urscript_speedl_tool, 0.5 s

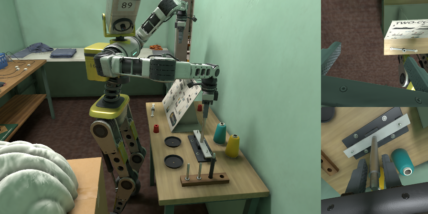R 224 487 929, 0 100 0, 18 0 98, 26. L 144 253 1555, 0 100 0, -15 0 -99, 110. Base. Camera 689, 1 44 90, 100 -2 0

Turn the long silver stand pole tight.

speedl(in_tool([0.000, 0.000, 0.000, 0.00, 0.00, -0.27]), a=5) # right
rq_move(254) # right
speedl(in_tool([0.000, 0.000, 0.000, 0.00, 0.00, 0.00]), a=5) # left
rq_move(0) # left
set_base([0.000, 0.000, 0.000])
